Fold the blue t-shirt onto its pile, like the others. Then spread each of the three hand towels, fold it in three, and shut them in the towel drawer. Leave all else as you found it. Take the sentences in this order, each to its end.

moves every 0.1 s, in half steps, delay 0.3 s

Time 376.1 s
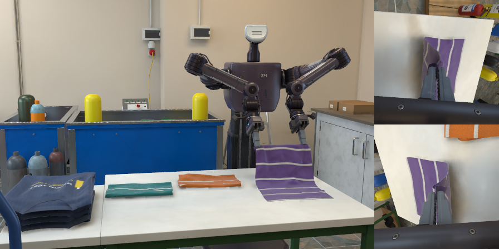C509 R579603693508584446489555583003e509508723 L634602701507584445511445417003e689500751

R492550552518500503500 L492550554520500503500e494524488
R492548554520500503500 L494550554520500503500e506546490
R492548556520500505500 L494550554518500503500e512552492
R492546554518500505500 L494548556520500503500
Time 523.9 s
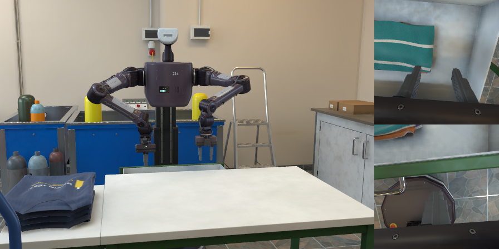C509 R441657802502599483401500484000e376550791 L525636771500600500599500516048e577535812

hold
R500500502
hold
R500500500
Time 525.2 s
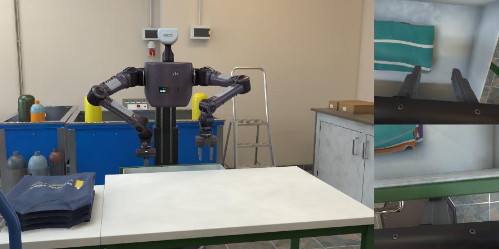C509 R442660794504598479401500484000e376550790 L525636771500600500599500516048e577535812

R506498456488502497500
R506498456488500497500e508492492
R506496458488500499500
R506496458488500499500
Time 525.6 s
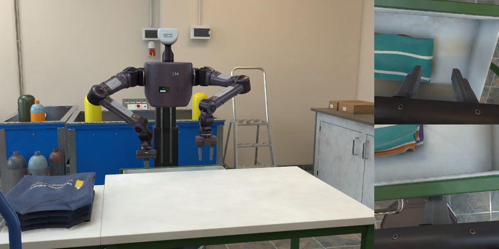C509 R444660785505596472401500484000e377549790 L525636771500600500599500516048e577535812

R506496456488500497500
R506496454486502497500
R506496456486502497500
R506496456486500497500
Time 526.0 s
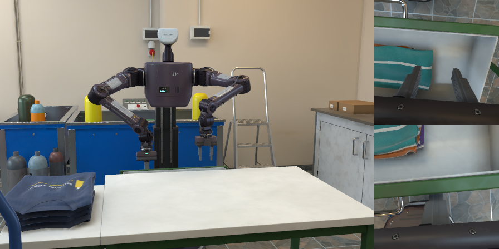C509 R445660776506593465401500484000e378548788 L525636771500600500599500516048e577535812

R506496458486500497500
R506496456486502499500e504504498
R506496456488502499500e500512504
R506496456488500497500e504508502
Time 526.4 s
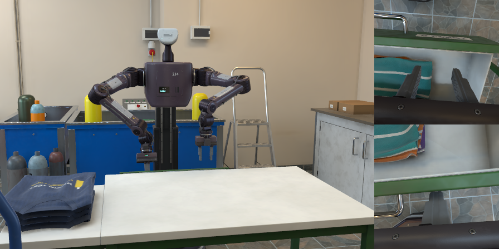C509 R446660768508590457401500484000e379548788 L525636771500600500599500516048e577535812

R506498458486500497500e508502496
R506496458486500497500
R506496458488500497500
R506496456488502497500
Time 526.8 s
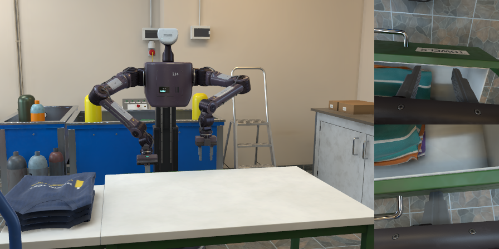C509 R448660759508586449401500484000e380549788 L525636771500600500599500516048e577535812

R506496456488502497500
R506496458488500499500e508508498
R506496458488500499500e504516504
R506496458490502498500
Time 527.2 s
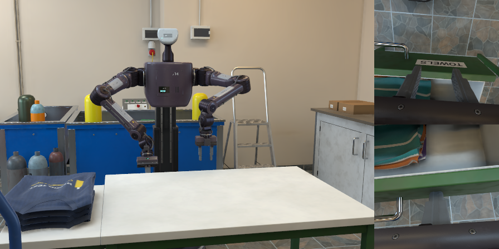C509 R449660750510582443401500484000e382549787 L525636771500600500599500516048e577535812

R506496458490500498500
R506496458488500497500
R506496458488502497500
R506496458490502498500
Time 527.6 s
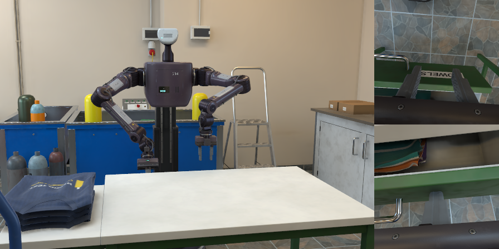C509 R450660742510577437401500484000e384551787 L525636771500600500599500516048e577535812

R506496460490500500500
R503496470492500500500
R503496480494500500500
hold
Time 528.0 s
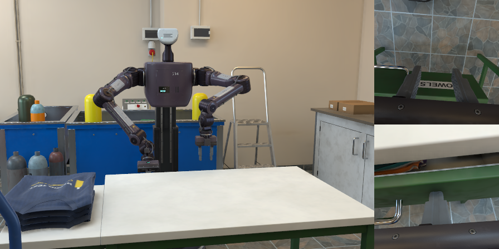C509 R452660734511573432401500484000e387552785 L525636771500600500599500516048e577535812

hold
hold
hold
hold
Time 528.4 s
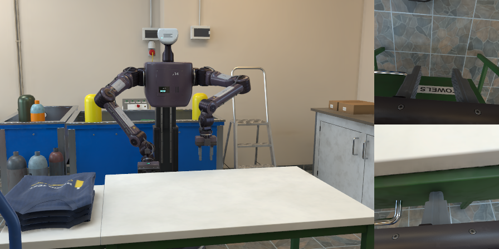C509 R452660731511571431401500484000e388552785 L525636771500600500599500516048e577535812

R500498498
R500498494
R500498490
R501498488
R501498488
R501498488
R501498488
R501498488
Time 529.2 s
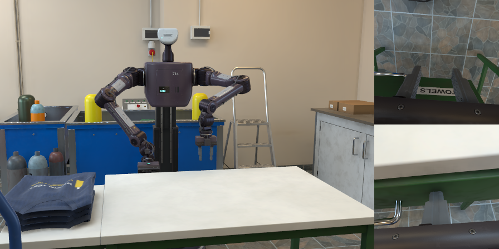C509 R452660729511571431401500484000e389553785 L525636771500600500599500516048e577535812

R500498492
R500498494
hold
hold
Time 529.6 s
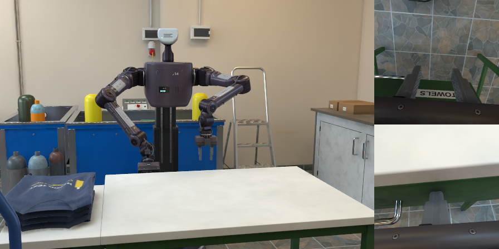C509 R453660727511571431401500484000e389553785 L525636771500600500599500516048e577535812

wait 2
R500498498
R500498496
R500498494
hold
R500498496
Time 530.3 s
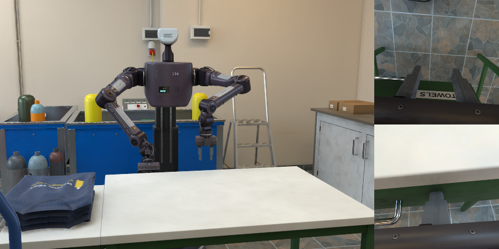C509 R453660726511571431401500484000e390553785 L525636771500600500599500516048e577535812

hold
R500498496
hold
hold
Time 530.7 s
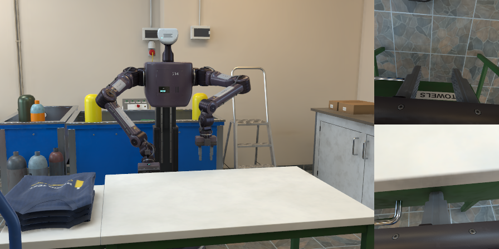C509 R453660726511571431401500484000e390553785 L525636771500600500599500516048e577535812

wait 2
R500498498
R500498496
R500498494
R500498492
hold
